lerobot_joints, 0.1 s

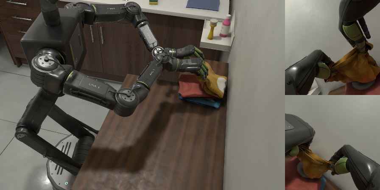R joints 71 11 -81 80 -5 -66 83, 680 22 157, 65 2 -76, 76 2 65, 3, tips 15 35 126, 19 54 126, 4 52 127, -13 47 122, -28 49 109. L joints 80 35 -108 90 -31 -60 121, 686 137 145, 85 -6 -53, -52 4 -85, 2, tips 15 -36 125, 20 -53 126, 4 -51 127, -12 -47 122, -28 -49 110. Torso joints 438. Base. Camera 442 -938 933, -4 72 -70, 100 6 1
{"right_j1.pos": 71.0, "right_j2.pos": 11.4, "right_j3.pos": -80.8, "right_j4.pos": 80.0, "right_j5.pos": -5.0, "right_j6.pos": -66.0, "right_j7.pos": 82.6, "right_grip.pos": 3, "right_thumb_x.pos": 14.7, "right_thumb_y.pos": 34.8, "right_thumb_z.pos": 125.6, "right_index_x.pos": 19.0, "right_index_y.pos": 53.6, "right_index_z.pos": 126.0, "right_middle_x.pos": 4.1, "right_middle_y.pos": 52.2, "right_middle_z.pos": 127.1, "right_ring_x.pos": -12.7, "right_ring_y.pos": 47.0, "right_ring_z.pos": 121.8, "right_little_x.pos": -27.9, "right_little_y.pos": 49.4, "right_little_z.pos": 109.0, "left_j1.pos": 79.7, "left_j2.pos": 34.7, "left_j3.pos": -108.0, "left_j4.pos": 89.5, "left_j5.pos": -31.1, "left_j6.pos": -59.9, "left_j7.pos": 121.4, "left_grip.pos": 2, "left_thumb_x.pos": 14.6, "left_thumb_y.pos": -35.7, "left_thumb_z.pos": 125.4, "left_index_x.pos": 20.1, "left_index_y.pos": -53.2, "left_index_z.pos": 126.4, "left_middle_x.pos": 4.4, "left_middle_y.pos": -51.4, "left_middle_z.pos": 126.7, "left_ring_x.pos": -12.3, "left_ring_y.pos": -47.3, "left_ring_z.pos": 121.8, "left_little_x.pos": -28.0, "left_little_y.pos": -49.4, "left_little_z.pos": 109.6, "t1.pos": 437.9, "forward.pos": 0.0, "left.pos": 0.0, "turn_left.pos": 0.0}

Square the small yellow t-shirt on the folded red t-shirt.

{"right_j1.pos": 69.3, "right_j2.pos": 12.7, "right_j3.pos": -81.4, "right_j4.pos": 84.1, "right_j5.pos": -6.6, "right_j6.pos": -68.6, "right_j7.pos": 83.5, "right_grip.pos": 0, "right_thumb_x.pos": 17.3, "right_thumb_y.pos": 62.7, "right_thumb_z.pos": 114.8, "right_index_x.pos": 19.4, "right_index_y.pos": 39.6, "right_index_z.pos": 120.3, "right_middle_x.pos": 4.7, "right_middle_y.pos": 42.8, "right_middle_z.pos": 122.6, "right_ring_x.pos": -12.7, "right_ring_y.pos": 46.9, "right_ring_z.pos": 121.8, "right_little_x.pos": -27.9, "right_little_y.pos": 49.4, "right_little_z.pos": 109.0, "left_j1.pos": 78.7, "left_j2.pos": 35.5, "left_j3.pos": -108.8, "left_j4.pos": 92.1, "left_j5.pos": -32.1, "left_j6.pos": -62.5, "left_j7.pos": 121.5, "left_grip.pos": 0, "left_thumb_x.pos": 17.0, "left_thumb_y.pos": -55.7, "left_thumb_z.pos": 118.8, "left_index_x.pos": 19.6, "left_index_y.pos": -39.3, "left_index_z.pos": 120.9, "left_middle_x.pos": 4.8, "left_middle_y.pos": -45.2, "left_middle_z.pos": 124.1, "left_ring_x.pos": -12.3, "left_ring_y.pos": -47.5, "left_ring_z.pos": 121.8, "left_little_x.pos": -28.0, "left_little_y.pos": -49.4, "left_little_z.pos": 109.6, "t1.pos": 437.4, "forward.pos": 0.0, "left.pos": 0.0, "turn_left.pos": 0.0}
